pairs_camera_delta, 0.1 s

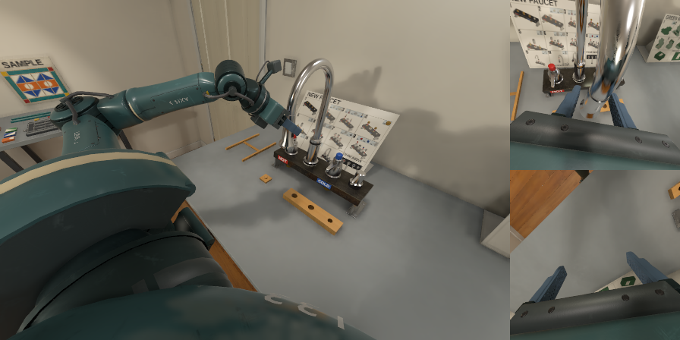R 494 137 54, 0 76 65, -31 -62 72, 110. L 100 -124 495, 72 29 63, 39 59 -71, 52. Base. Head 47 40. Camera 533, 0 -77 -64

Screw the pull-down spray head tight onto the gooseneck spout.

R: position x=+0 y=+0 z=+0 | L: position x=+0 y=+0 z=-1 rotation rx=+0.1 ry=+14.2 rz=+11.4 | base forward=+0 left=+0 turn_left=+0.0 | head pan=-0.2 tilt=+0.0
